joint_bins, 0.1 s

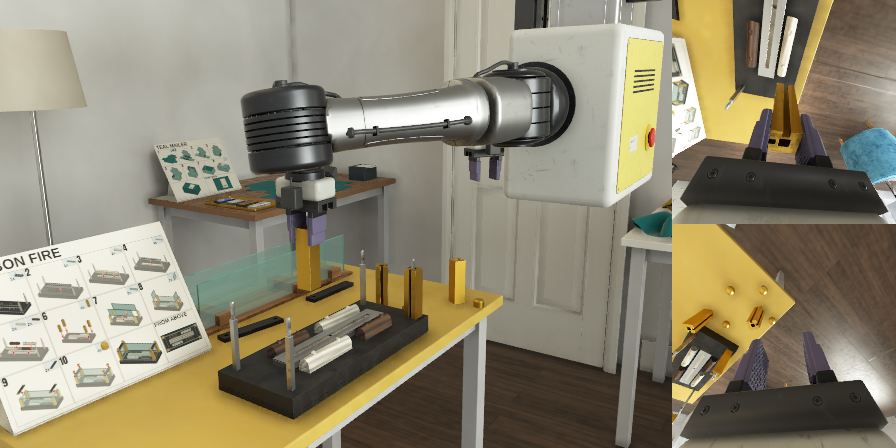R joints 77 82 -83 135 85 -87 -90, 340 -360 1110, 0 0 -100, -60 -80 0, 44. L joints 88 73 -97 132 84 -83 -30, 371 322 1095, 0 -1 -100, -100 -2 0, 30. Torso joints 457. Base. Camera -320 1151 1369, 59 -78 -23, -80 -60 -3

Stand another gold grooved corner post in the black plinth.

128 128 128 128 128 128 128 119 126 139 128 125 127 129 113 1 128 128 128 128
